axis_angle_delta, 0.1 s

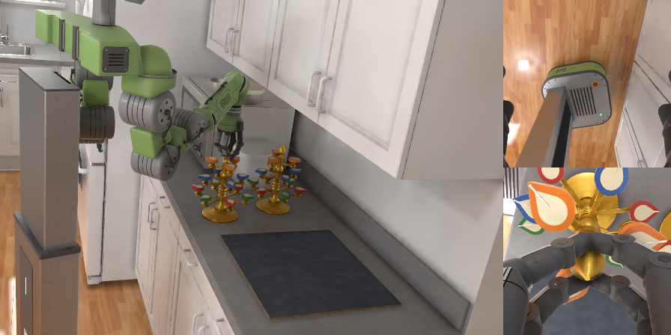R 521 55 238, 0 0 -100, 98 20 0, 0, tips 19 -3 144, 18 8 145, -18 8 144, -18 -5 143. L 163 533 127, 0 0 -100, 98 -21 0, 126, tips 18 74 147, 18 -74 147, -18 -74 147, -18 74 147. Base. Camera -548 -1490 893, 57 74 -35, 81 -57 13

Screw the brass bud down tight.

right position: 0.0 0.0 -0.2; rotation: 0.00 0.00 -1.00 29.5; thumb: -0.3 1.0 -0.5; index: 0.0 -1.5 -0.7; middle: 0.0 -1.0 -0.4; ring: 0.0 0.6 -0.3
left position: 0.1 0.1 0.0
base: 0.0 0.0 0.0
